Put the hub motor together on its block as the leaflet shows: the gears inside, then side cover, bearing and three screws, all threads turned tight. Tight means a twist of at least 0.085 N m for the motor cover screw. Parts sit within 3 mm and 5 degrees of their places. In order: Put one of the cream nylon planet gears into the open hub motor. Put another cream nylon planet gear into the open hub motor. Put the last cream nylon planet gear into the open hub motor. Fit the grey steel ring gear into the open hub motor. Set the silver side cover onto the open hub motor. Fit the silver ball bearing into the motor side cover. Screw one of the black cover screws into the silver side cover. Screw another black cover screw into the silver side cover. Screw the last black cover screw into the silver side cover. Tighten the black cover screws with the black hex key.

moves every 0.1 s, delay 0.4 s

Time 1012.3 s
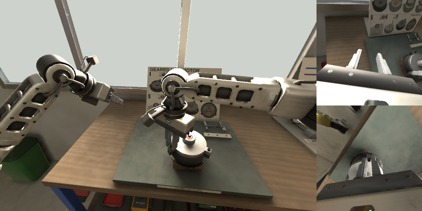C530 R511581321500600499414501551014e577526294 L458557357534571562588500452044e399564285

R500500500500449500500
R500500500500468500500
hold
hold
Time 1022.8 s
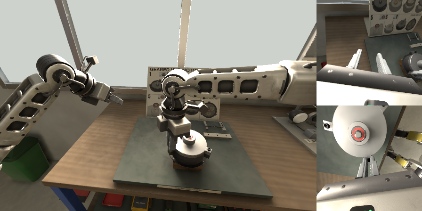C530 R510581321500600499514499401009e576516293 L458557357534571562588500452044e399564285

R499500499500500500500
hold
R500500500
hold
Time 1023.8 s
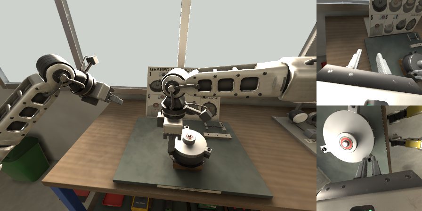C530 R510580321500600499492499400014e576515293 L458557357534571562588500452044e398564285

R500500500500446501500
R500500500500446500500
R500500500500446500500
R500500500500446500500e501502500
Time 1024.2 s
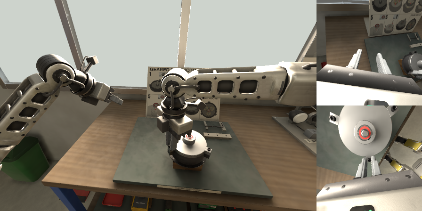C530 R510580321500600499567499426014e576519293 L458557357534571562588500452044e399564285

R500500500500446501500
R500500500500446501500
R500500500500446500500
R500500500500446500500
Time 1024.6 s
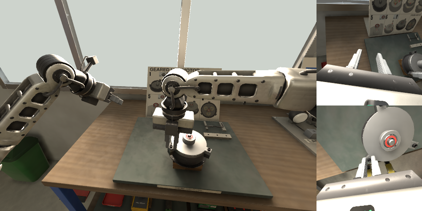C530 R510580321500600499600500510014e577521294 L458557357534571562588500452044e399564285

R500500500500446501500
R500500500500446501500
R500500500500445500500
R500500500500445500500
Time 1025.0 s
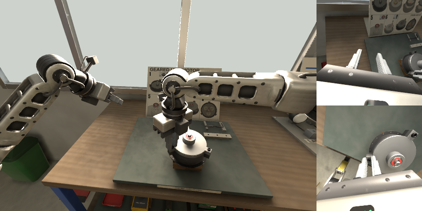C530 R510580321500600499568500573014e577523294 L458557357534571562588500452044e398564285

R500500500500446500500
R500500500499446500500
R500500500499446501500e500500500
R500500501500446501500
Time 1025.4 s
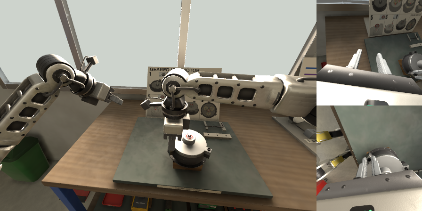C530 R510580321500600499491501600014e577525294 L458557357534571562588500452044e398564285

R500500500500446501500
R500500500500446500500
R500500500500446500500
R500500500500446500500
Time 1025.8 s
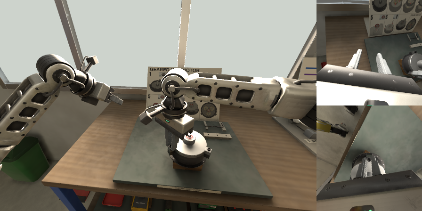C530 R511580321500600499415501552014e577526294 L458557357534571562588500452044e398564285

R500500500500450501500
R500500500500469501500
R500500500500489500500
hold
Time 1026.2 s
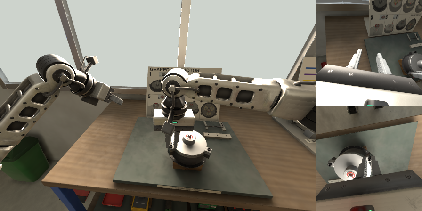C530 R510580321500600499402500482014e577528295 L458557357534571562588500452044e399564285

R500500500500500500486
hold
hold
hold
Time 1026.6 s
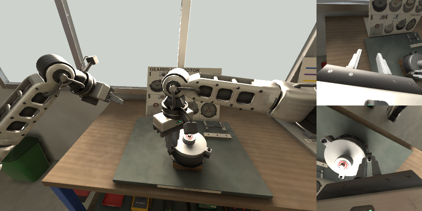C530 R510580321500600499416500446014e577529295 L458557357534571562588500452044e398564285

R501500500500504499500
R501500500500524499500
R501500500500544499500
R501500500500552499500
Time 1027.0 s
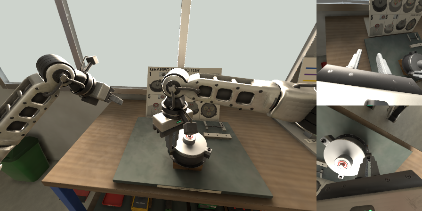C530 R510580321500600499416499446009e577529295 L458557357534571562588500452044e399564285

R501500500500554499500
R500500500500554499500e501494499
R500500500500554499500
R500500500500554499500
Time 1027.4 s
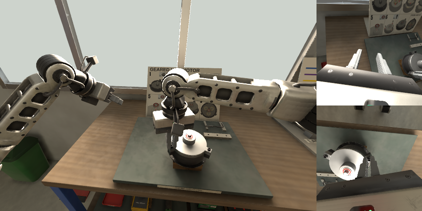C530 R510580321500600499400500499009e577528295 L458557357534571562588500452044e399564285

R500500500501554499500
R500500501501554499500
R500500501500554500500
R500500501500555500500
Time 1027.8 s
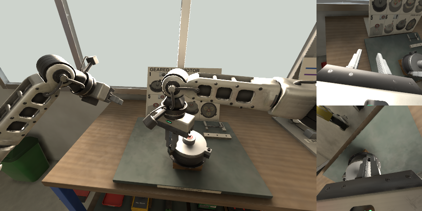C530 R510581321500600499432501573009e577526295 L458557357534571562588500452044e398564285

R500500501500555499500e500494499
R500500501501554499500
R500500501501554499500
R500500501501554500500
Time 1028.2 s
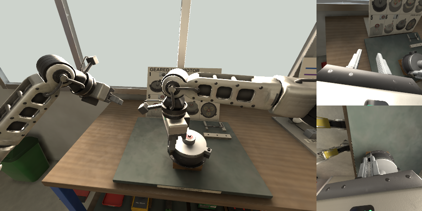C530 R510581321500600499508501600009e577525294 L458557357534571562588500452044e398564285

R500500501500554500500
R500500501500554499500
R500500501500554499500e498491499
R500500501501554499500
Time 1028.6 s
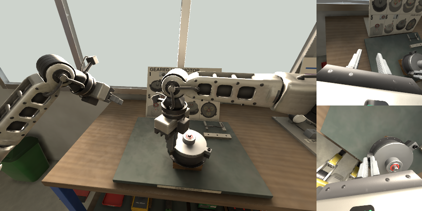C530 R510580321500600499585501552009e577523294 L458557357534571562588500452044e398564285

R500500501501555499500
R501500501500555499500
R501500501500554499500
R501500501500554499500
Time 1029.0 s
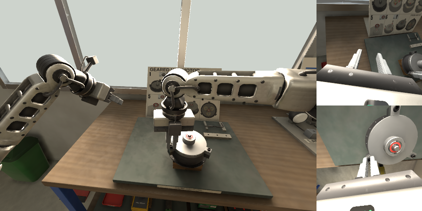C530 R510581321500600499598500483009e577520294 L458557357534571562588500452044e399564285

R501500501501554499500
R500500501501554499500
R500500500500551499510
R499500500500532500506
